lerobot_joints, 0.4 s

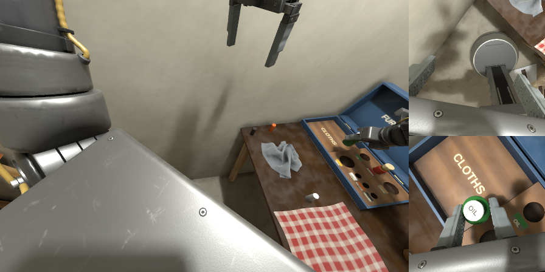R joints 100 32 -121 73 -41 3 -64, 736 -296 109, 47 16 -87, 33 -94 0, 34. L joints 154 15 -121 100 -70 58 148, 440 150 452, 0 0 -100, -34 -94 0, 110. Torso joints 704. Head 35 55. Camera 109 41 589, 47 33 -82, 57 -82 0
{"right_j1.pos": 100.0, "right_j2.pos": 32.4, "right_j3.pos": -120.7, "right_j4.pos": 72.6, "right_j5.pos": -40.5, "right_j6.pos": 3.0, "right_j7.pos": -63.8, "right_grip.pos": 31, "left_j1.pos": 153.7, "left_j2.pos": 15.0, "left_j3.pos": -120.8, "left_j4.pos": 100.0, "left_j5.pos": -70.5, "left_j6.pos": 58.0, "left_j7.pos": 148.0, "left_grip.pos": 100, "t1.pos": 704.3, "pan.pos": 34.9, "tilt.pos": 55.0}

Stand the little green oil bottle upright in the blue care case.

{"right_j1.pos": 99.9, "right_j2.pos": 37.2, "right_j3.pos": -122.9, "right_j4.pos": 66.4, "right_j5.pos": -39.2, "right_j6.pos": 7.7, "right_j7.pos": -67.8, "right_grip.pos": 27, "left_j1.pos": 153.9, "left_j2.pos": 14.9, "left_j3.pos": -121.0, "left_j4.pos": 99.7, "left_j5.pos": -70.6, "left_j6.pos": 58.3, "left_j7.pos": 147.7, "left_grip.pos": 100, "t1.pos": 702.4, "pan.pos": 34.9, "tilt.pos": 55.0}
